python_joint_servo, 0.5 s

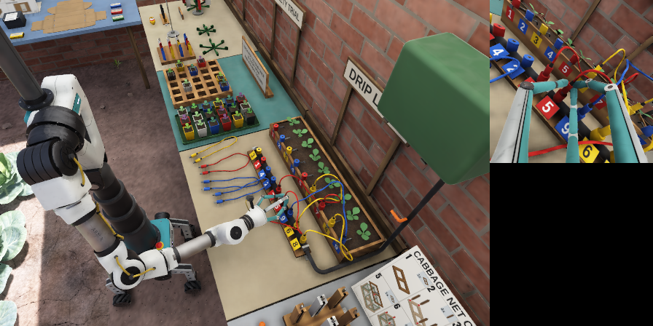R joints 13 30 -37 78 -20 7 135, 705 -144 87, 84 50 -22, 53 -84 12, 7, tips 0 -14 199, 6 6 197, -3 8 197. Torso joints 427. Base. Camera 436 -760 1156, 10 61 -79, 98 -18 -1
arm.servo_j([0.225, 0.529, -0.637, 1.369, -0.356, 0.120, 2.358])
arm.gripper.move(0.007)
arm.move_thumb(0.000, -0.014, 0.199)
arm.move_index(0.006, 0.006, 0.197)
arm.move_middle(-0.003, 0.008, 0.197)
torso.move(0.427)
base.move(0.000, 0.000, 0.000)

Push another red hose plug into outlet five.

arm.servo_j([0.221, 0.506, -0.622, 1.299, -0.346, 0.166, 2.324])
arm.gripper.move(0.028)
arm.move_thumb(0.000, 0.013, 0.188)
arm.move_index(-0.020, -0.012, 0.183)
arm.move_middle(0.020, -0.012, 0.183)
